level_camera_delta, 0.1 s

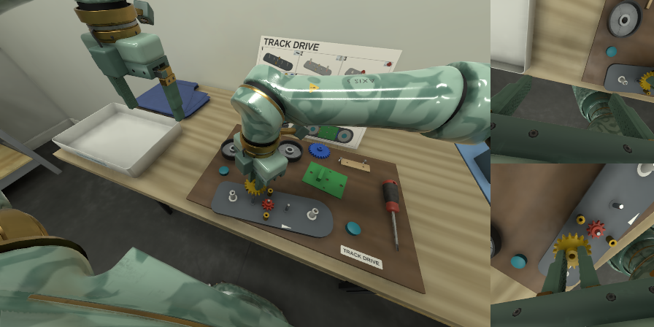R 26 334 214, 0 100 1, 57 1 -82, 17. L -187 188 299, 0 100 0, 93 0 -36, 110. Base. Camera 425, 0 78 63, 100 0 0

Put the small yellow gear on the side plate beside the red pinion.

R494507481499506500483 L500500500500500500500 B500500500
